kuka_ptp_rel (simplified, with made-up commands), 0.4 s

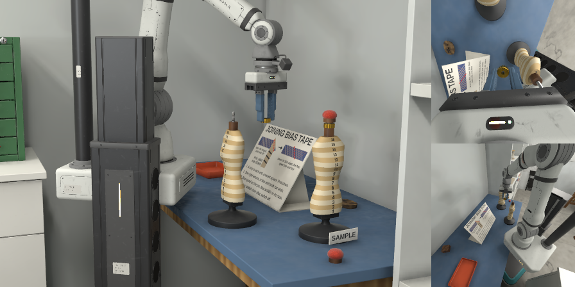R joints 107 2 123 0 55 -154, -47 -363 291, 0 -1 -100, -73 68 -1, 26. Torso joints 486. Base. Camera -1707 -550 495, 97 19 -17, 19 -98 1

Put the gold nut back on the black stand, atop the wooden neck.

PTP_REL {A1 8.22, A2 -9.38, A3 4.55, A4 0.06, A5 4.96, A6 -11.31}
GRIP(0.0)
